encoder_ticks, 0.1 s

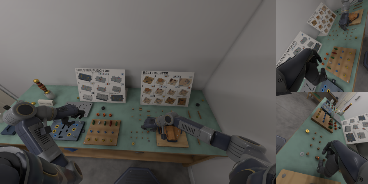R joints 47 48 -110 79 79 -39 -51, 409 -57 25, 0 0 -100, 18 98 0, 12, tips 17 28 107, 18 66 108, 6 44 74, -10 40 66, -21 39 59. L joints 63 19 -16 110 48 -115 -60, 359 356 233, 0 0 -100, -78 63 0, 10, tips 17 -29 107, 18 -65 108, 6 -44 74, -10 -40 66, -22 -39 59. Torso joints 729. Base. Head 3 48. Camera 112 5 768, 67 3 -74, 5 -100 0
2582,2597,799,2943,2952,1602,1468,12,17,28,107,18,66,108,6,44,74,-10,40,66,-21,39,59,2763,2270,1864,3294,2594,738,1366,10,17,-29,107,18,-65,108,6,-44,74,-10,-40,66,-22,-39,59,729,0,0,2048,2082,2594

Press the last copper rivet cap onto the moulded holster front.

2573,2570,802,2899,2962,1617,1426,12,17,28,107,18,66,108,6,44,74,-10,40,66,-21,39,59,2763,2269,1864,3294,2595,738,1366,11,17,-29,107,18,-65,108,6,-44,74,-10,-40,65,-21,-39,59,729,0,0,2048,2083,2594
